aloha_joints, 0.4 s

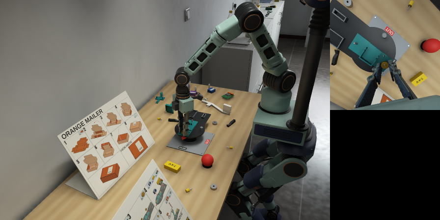R joints -53 29 -25 113 18 41 144, 405 236 88, 0 0 -100, -80 60 0, 23. Torso joints 287. Base. Camera -34 1288 865, 39 -77 -50, -90 -43 -4
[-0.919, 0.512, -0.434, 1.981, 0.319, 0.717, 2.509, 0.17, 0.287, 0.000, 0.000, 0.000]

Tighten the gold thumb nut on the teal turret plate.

[-0.928, 0.511, -0.441, 1.980, 0.309, 0.721, 2.520, 0.28, 0.287, 0.000, 0.000, 0.000]
